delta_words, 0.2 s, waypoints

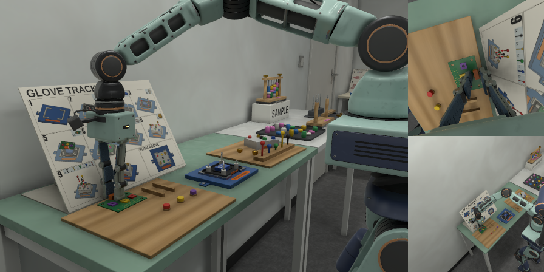R -208 294 749, 0 100 -1, -85 0 53, 22. Base. Camera 1147, 0 22 98, 100 -1 0

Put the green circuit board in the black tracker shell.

R down 2 tipaway 1 close 22 B500501500
